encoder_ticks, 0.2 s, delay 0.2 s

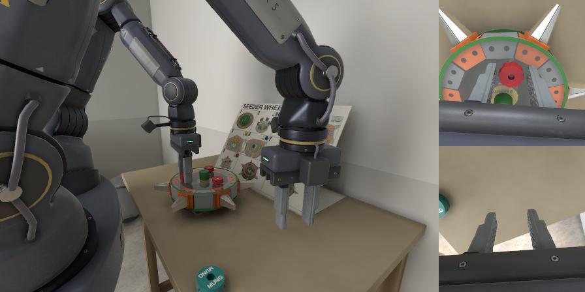R joints -30 31 -49 108 5 46 90, 428 -284 101, 0 0 -100, 96 -28 0, 38. L joints -32 35 2 116 -26 44 52, 348 22 88, 0 0 -100, 6 100 0, 38. Torso joints 490. Base. Camera 175 -487 300, 47 85 -24, 87 -49 -2
1712,2402,1496,3271,2101,2569,3068,38,1684,2445,2074,3369,1750,2545,2641,38,490,0,0,2048

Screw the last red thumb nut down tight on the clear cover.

1712,2402,1496,3271,2102,2569,3068,38,1548,2451,1908,3368,1883,2517,3164,38,490,0,0,2048
